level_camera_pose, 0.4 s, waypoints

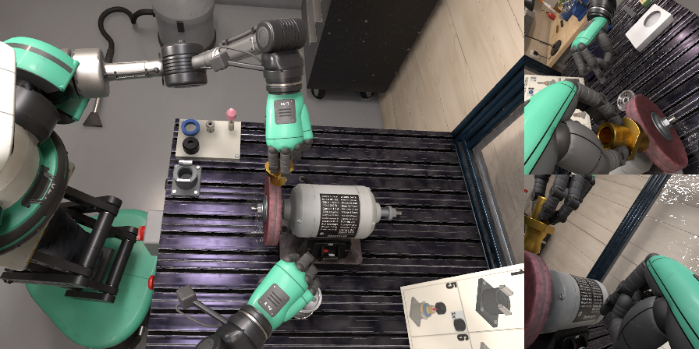R 115 665 176, 43 71 55, 53 -70 49, 0, tips 21 44 80, 18 48 125, 6 44 75, -10 40 66, -22 39 60. L 82 609 350, 14 99 -6, -4 7 100, 22, tips 16 -27 124, 24 -64 126, 6 -64 125, -10 -43 55, -22 -42 50. Base. Camera 893, 7 88 46, 100 -8 0
R529666294543571555553430549000t500500500i500500500m500500500r500500500l500500500 L520652338514599494496507600022t500500500i500500500m500500500r500500500l500500500 B500500500

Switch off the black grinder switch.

R528666294 L520652338515599494496506600007t502474490i498515495m499511495r500501500
